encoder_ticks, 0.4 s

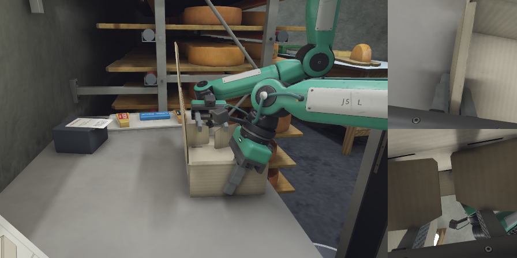R joints -5 -1 20 79 75 -95 71, 420 -168 79, 18 95 -24, -98 19 -2, 64. L joints 12 17 -57 91 3 -69 48, 456 46 24, 37 -6 -93, -19 -98 -1, 9. Torso joints 931. Base. Camera 656 483 337, -25 -90 -36, -97 26 1
1992,2032,2276,2946,2897,970,2856,64,2187,2243,1396,3087,2084,1262,2590,9,931,0,0,2048

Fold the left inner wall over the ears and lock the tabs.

1991,2034,2276,2933,2895,970,2843,65,2185,2227,1390,3031,2064,1299,2595,8,929,0,0,2048
